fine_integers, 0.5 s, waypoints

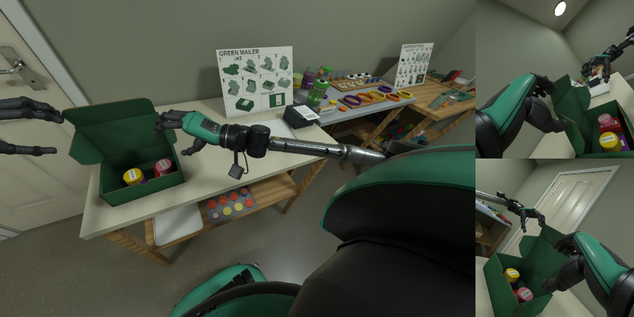R 471 -63 189, 51 60 -62, 41 47 78, 71, tips 15 4 124, 21 91 125, 4 90 125, -12 89 121, -27 91 109. L 561 168 227, 13 -78 -62, -12 60 -79, 68, tips 15 -5 124, 21 -88 125, 4 -88 125, -12 -88 121, -27 -90 109. Base. Head -30 42. Camera 130 -42 483, 55 -37 -75, -50 -87 7
47090,-6342,18903,9035,24263,11747,7149,1464,377,12444,2058,9053,12544,415,8999,12521,-1218,8911,12134,-2709,9067,10868,56145,16753,22662,-2606,27545,-13468,6758,1488,-543,12423,2115,-8804,12532,419,-8796,12524,-1222,-8836,12146,-2737,-8953,10908,0,0,0,-5237,7341

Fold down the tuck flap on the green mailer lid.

53819,-7271,22360,4348,26643,13137,6781,1488,508,12455,2057,8834,12554,416,8718,12521,-1222,8942,12136,-2732,9144,10856,56181,16750,22644,-2607,27563,-13448,6793,1495,-544,12425,2111,-8825,12530,429,-8856,12536,-1218,-8857,12146,-2777,-9116,10901,0,-12,-1,-5232,7342
